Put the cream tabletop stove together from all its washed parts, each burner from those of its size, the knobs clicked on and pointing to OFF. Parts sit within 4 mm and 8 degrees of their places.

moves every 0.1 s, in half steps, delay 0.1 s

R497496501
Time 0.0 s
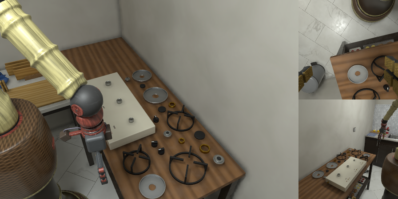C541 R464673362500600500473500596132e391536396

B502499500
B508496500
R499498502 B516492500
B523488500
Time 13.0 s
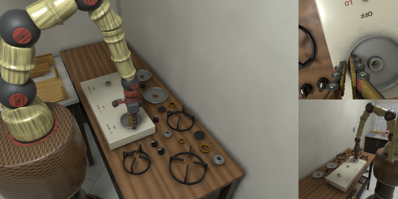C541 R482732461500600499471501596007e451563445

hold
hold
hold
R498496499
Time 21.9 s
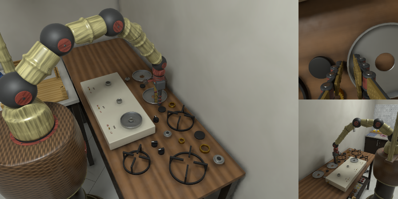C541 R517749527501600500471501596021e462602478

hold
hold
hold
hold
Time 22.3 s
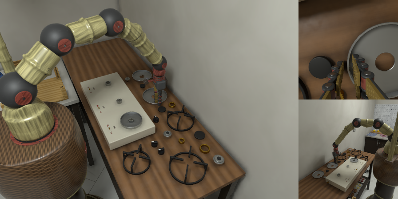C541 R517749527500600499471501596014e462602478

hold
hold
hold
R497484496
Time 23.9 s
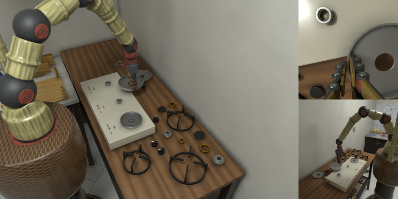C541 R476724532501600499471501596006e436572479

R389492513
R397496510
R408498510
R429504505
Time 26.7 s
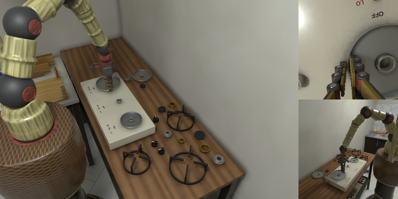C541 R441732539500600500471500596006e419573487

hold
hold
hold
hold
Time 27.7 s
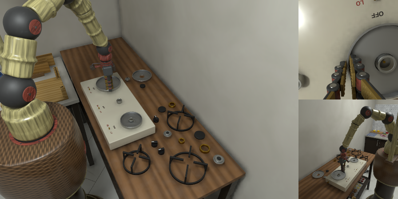C541 R442732539500600500471500596006e419573487

hold
hold
hold
R499490497
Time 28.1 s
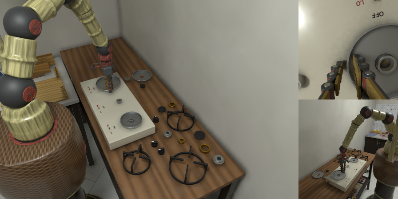C541 R441732538500600500471500596020e419573487

R499476497
R502458501
R512448511500502500500
R527448526500506500500
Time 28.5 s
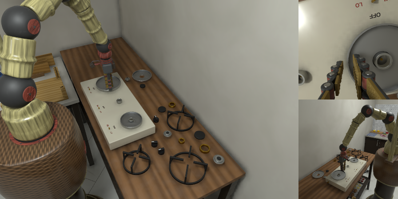C541 R442726539500600500471500596020e419570485

R547466548500512500500
R562488565500516500500
R569504574500520500500
R570512572500522500500
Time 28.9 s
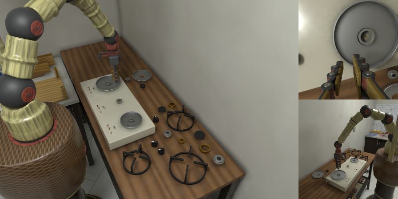C541 R453721551500600500481500598020e422571487

R568518568501522498500
R566522567502522496500
R566526567502522496500
R566530567503522499500
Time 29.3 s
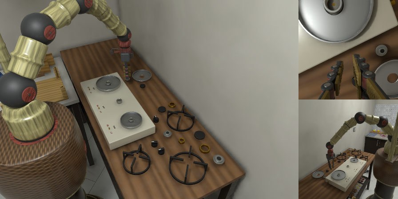C541 R468726566500600499498501600020e430585495

R564536566503520499500
R562542563502516496500
R552550551502512496500
R537556536503508499500
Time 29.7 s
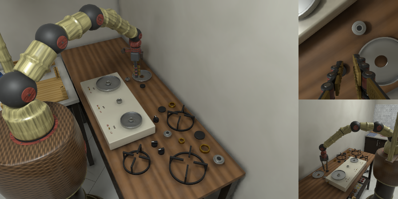C541 R483735581500600498511502599020e437606502

R518552517503504499500
R504544505504502497500
R496530498
R496520495
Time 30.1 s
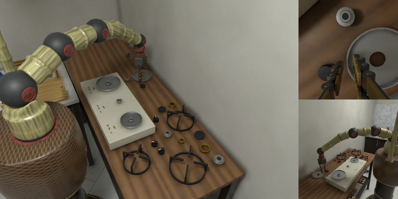C541 R487747585500600499515501599020e441623505

R496508498
hold
hold
hold
R498496495500500500480
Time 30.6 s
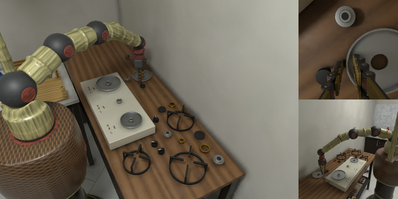C541 R486749585500600500514500599020e440626505

hold
hold
hold
hold
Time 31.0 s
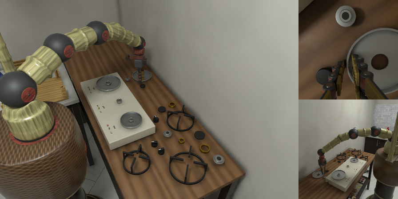C541 R486749585500600500514500599012e440626505

R497494496
hold
hold
R497490496
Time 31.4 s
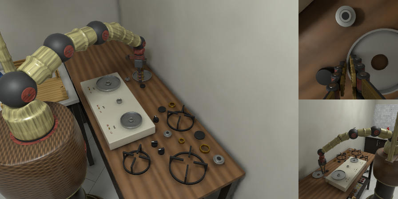C541 R486749585500600500515500599007e440626505

R497474496
R497452494
R492426477
R485412456500498500500
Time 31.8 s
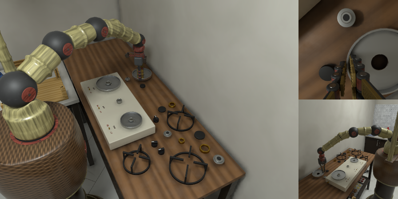C541 R486743584501600500514500599007e440621505

R477418433500496500500
R471436414499496502500
R468454403499496502500
R467464401497494501500
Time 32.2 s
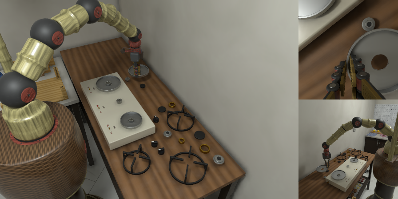C541 R481728569501600501512499599007e438597497

R466474398497494501500
R466478395499494502500
R466482395499494502500
R466484395498494499500
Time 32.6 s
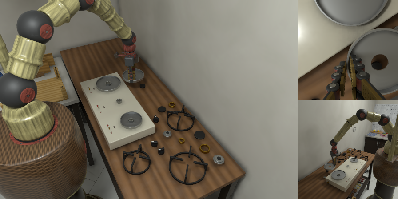C541 R474723548501600501507499600006e435579487

R466488395498494499500
R466488395499494502500
R466488395499494502500
R466490395497494501500
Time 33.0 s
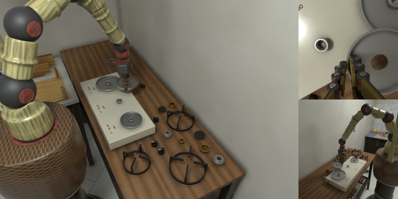C541 R467721525501600501503499600006e432567476

R466494395497494501500
R467498401500494500500
R470506411500496500500
R475512428497496501500
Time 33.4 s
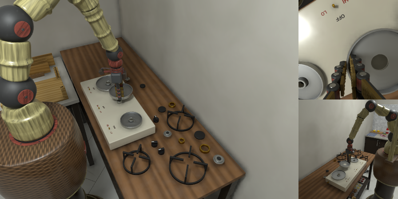C541 R460721504501600501498499600006e429559465

R485516456
R492516477
R498508492
hold
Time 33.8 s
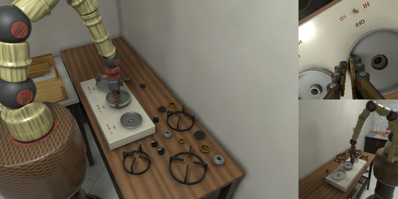C541 R457725496500600499497501600006e430560463

hold
R497494496503500499500
R499496497
R502500501
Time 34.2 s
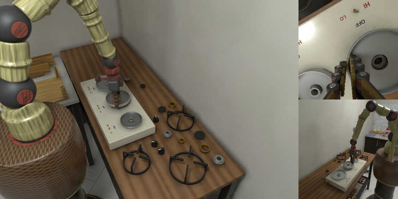C541 R457725495501600500497500600006e430560463

R505504503
R505504503
R502504501
R498506499
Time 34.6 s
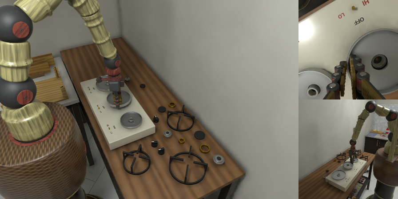C541 R459727496500600500497500600006e431561464

R497506496
R499506497
R499506497
R499508497
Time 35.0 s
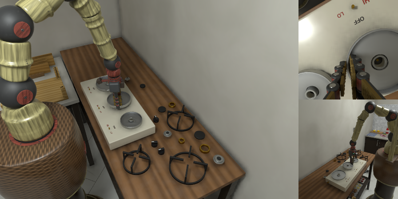C541 R459729497501600500497500600006e432562465

R499508497
R499506497
R499506497
R499506497
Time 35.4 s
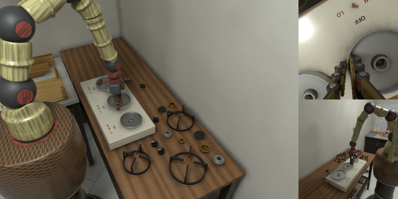C541 R459731496500600500497500600006e433564466

R499506497
R498506499
R498508499
R499496497
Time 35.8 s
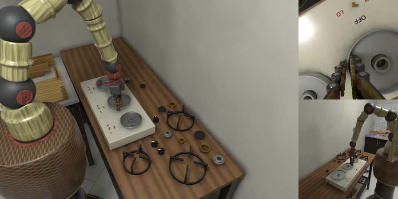C541 R459732496500600500497500600006e433565466

hold
hold
hold
hold
